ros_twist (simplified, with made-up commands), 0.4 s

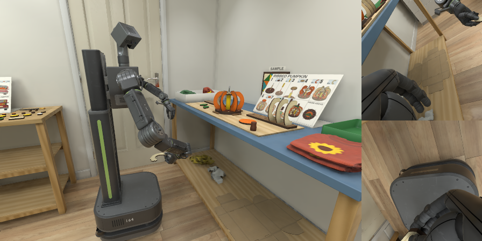R 264 -119 554, -57 82 0, 0 0 -100, 1, tips 14 31 104, 20 45 105, 6 44 105, -9 36 47, -18 35 43. L 382 253 706, 0 0 -100, -50 87 0, 18, tips 13 -24 104, 20 -55 106, 6 -54 105, -8 -34 55, -18 -33 50. Base. Camera 84 -1121 1088, 26 92 -28, 96 -28 -1

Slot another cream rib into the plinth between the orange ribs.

right_twist: {linear: {x: -0.001, y: -0.001, z: 0.046}, angular: {x: 0.00, y: 0.00, z: 0.00}}
right_gripper: {position: 0.000}
right_thumb: {thumb_x: 0.000, thumb_y: 0.000, thumb_z: 0.000}
right_index: {index_x: 0.000, index_y: 0.000, index_z: 0.000}
right_middle: {middle_x: 0.000, middle_y: 0.000, middle_z: 0.000}
right_ring: {ring_x: 0.000, ring_y: 0.000, ring_z: 0.000}
right_little: {little_x: 0.000, little_y: 0.000, little_z: 0.000}
left_twist: {linear: {x: 0.002, y: 0.000, z: 0.045}, angular: {x: 0.00, y: 0.00, z: 0.00}}
left_gripper: {position: 0.018}
left_thumb: {thumb_x: 0.000, thumb_y: 0.000, thumb_z: 0.000}
left_index: {index_x: 0.000, index_y: 0.000, index_z: 0.000}
left_middle: {middle_x: 0.000, middle_y: 0.000, middle_z: 0.000}
left_ring: {ring_x: 0.000, ring_y: 0.000, ring_z: 0.000}
left_little: {little_x: 0.000, little_y: 0.000, little_z: 0.000}
cmd_vel: {linear: {x: 0.000, y: 0.000}, angular: {z: 0.000}}
